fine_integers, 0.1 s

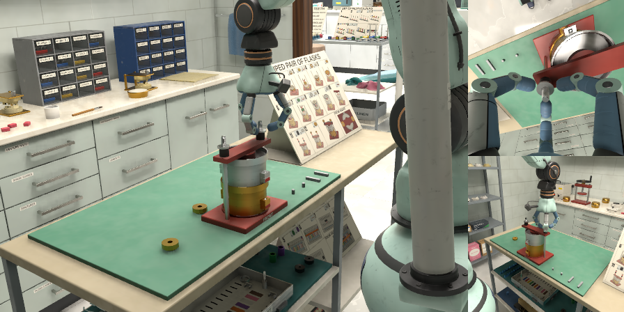R 372 -56 184, 0 0 -100, 76 64 0, 34, tips 0 -25 132, 22 12 133, -21 13 132. Base. Camera -246 839 499, 58 -75 -32, -80 -60 -4
37178,-5580,18381,13230,28464,38,3394,0,-2504,13228,2185,1238,13258,-2135,1254,13241,0,0,0

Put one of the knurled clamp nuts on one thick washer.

37178,-5579,19381,13230,28463,38,3362,0,-2496,13228,2204,1237,13251,-2118,1190,13230,-6,-2,0
